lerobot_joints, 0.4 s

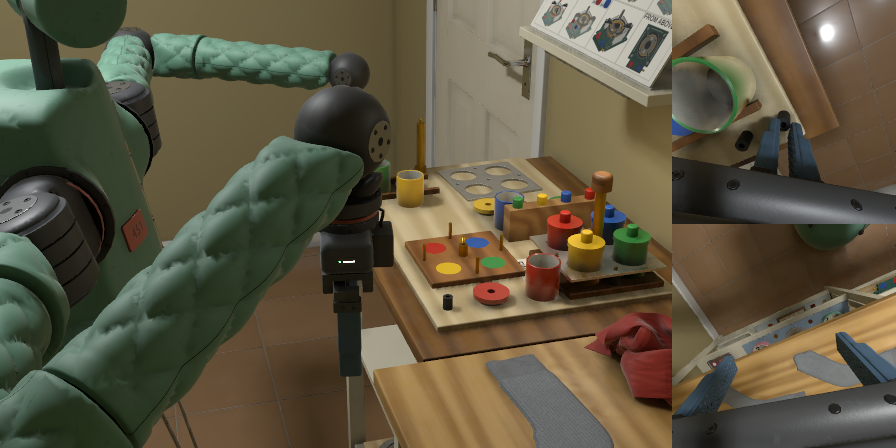R joints 106 86 -76 136 -68 109 -126, 447 -426 1124, 0 0 -100, 0 100 0, 110. L joints 95 103 -99 123 87 -85 81, 477 633 885, 3 -1 -100, -88 48 -4, 11. Torso joints 580. Base. Camera 443 -1202 1603, -1 91 -42, 100 -1 -4
{"right_j1.pos": 105.6, "right_j2.pos": 85.6, "right_j3.pos": -76.4, "right_j4.pos": 135.7, "right_j5.pos": -67.6, "right_j6.pos": 109.1, "right_j7.pos": -126.0, "right_grip.pos": 100, "left_j1.pos": 95.0, "left_j2.pos": 102.8, "left_j3.pos": -98.7, "left_j4.pos": 122.8, "left_j5.pos": 87.3, "left_j6.pos": -85.2, "left_j7.pos": 81.4, "left_grip.pos": 10, "t1.pos": 579.8, "forward.pos": 0.0, "left.pos": 0.0, "turn_left.pos": 0.0}

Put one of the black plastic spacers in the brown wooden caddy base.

{"right_j1.pos": 105.7, "right_j2.pos": 85.4, "right_j3.pos": -76.4, "right_j4.pos": 135.5, "right_j5.pos": -67.4, "right_j6.pos": 109.3, "right_j7.pos": -125.9, "right_grip.pos": 100, "left_j1.pos": 93.6, "left_j2.pos": 101.6, "left_j3.pos": -99.8, "left_j4.pos": 122.2, "left_j5.pos": 86.3, "left_j6.pos": -86.8, "left_j7.pos": 82.4, "left_grip.pos": 20, "t1.pos": 578.0, "forward.pos": -0.1, "left.pos": 0.0, "turn_left.pos": 0.1}
